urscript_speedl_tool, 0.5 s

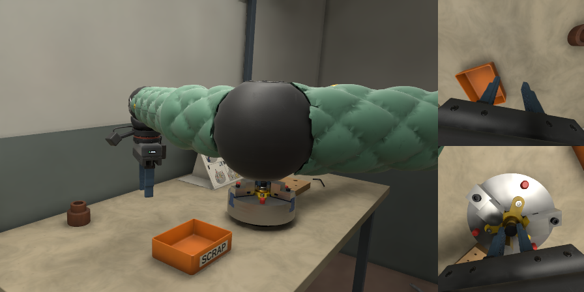R 151 331 1071, 0 100 0, -91 0 -41, 25. L -167 300 861, -1 100 0, -41 0 91, 46. Base. Camera 451, 1 21 98, 100 -5 0

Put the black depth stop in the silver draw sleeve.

speedl(in_tool([0.000, 0.000, 0.001, 0.00, 0.00, 0.00]), a=5) # right
rq_move(163) # right
speedl(in_tool([0.000, 0.000, 0.000, 0.00, 0.00, 0.00]), a=5) # left
rq_move(149) # left
set_base([0.000, 0.000, 0.000])
